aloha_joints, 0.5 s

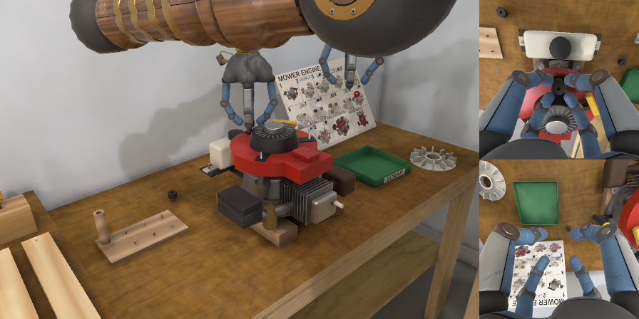R joints 53 103 -104 105 100 -73 -2, 674 -300 1052, 0 0 -100, 64 76 0, 65, tips 0 -42 178, 42 0 179, 0 42 179, -42 0 179. L joints 23 83 -93 90 83 -87 -145, 709 10 985, 0 0 -100, 84 -54 0, 34, tips 0 27 179, 27 0 178, 0 -26 179, -26 0 179. Torso joints 378. Base. Camera -173 508 1373, 79 -41 -45, -48 -88 -4
[0.399, 1.447, -1.624, 1.563, 1.447, -1.513, -2.536, 0.17, 0.000, 0.027, 0.179, 0.027, 0.000, 0.178, 0.000, -0.026, 0.179, -0.026, 0.000, 0.179, 0.931, 1.806, -1.816, 1.828, 1.739, -1.280, -0.027, 0.33, 0.000, -0.042, 0.178, 0.042, 0.000, 0.179, 0.000, 0.042, 0.179, -0.042, 0.000, 0.179, 0.378, 0.000, 0.000, 0.000]

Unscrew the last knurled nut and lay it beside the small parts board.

[0.400, 1.438, -1.610, 1.564, 1.435, -1.529, -2.072, 0.03, 0.000, -0.001, 0.165, -0.010, 0.000, 0.158, -0.001, 0.010, 0.157, 0.009, 0.000, 0.158, 0.932, 1.810, -1.812, 1.829, 1.744, -1.283, -0.027, 0.33, 0.000, -0.042, 0.178, 0.042, 0.000, 0.179, 0.000, 0.042, 0.179, -0.042, 0.000, 0.179, 0.375, 0.000, 0.000, 0.000]
